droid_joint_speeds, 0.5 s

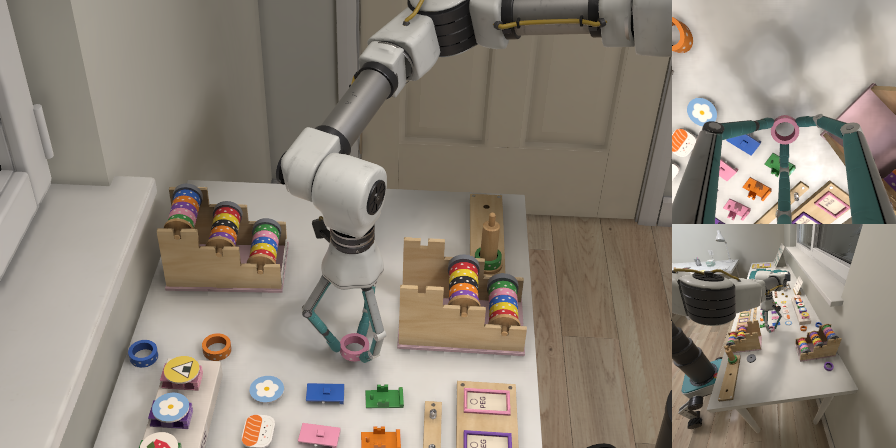R joints 80 36 -93 86 -100 79 56, 554 -116 33, 0 0 -100, -100 8 0, 36, tips 0 -23 198, 22 13 199, -21 13 199. Torso joints 324. Base. Camera 712 891 1115, -10 -76 -64, -99 15 -2

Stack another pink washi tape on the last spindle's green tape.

[0.27, 0.23, 0.09, 0.37, 0.21, 0.26, 0.11, 0.88, 0.000, -0.001, 0.002, -0.002, -0.002, -0.001, 0.000, 0.000, 0.000, 0.000, 0.000, 0.000, 0.000]
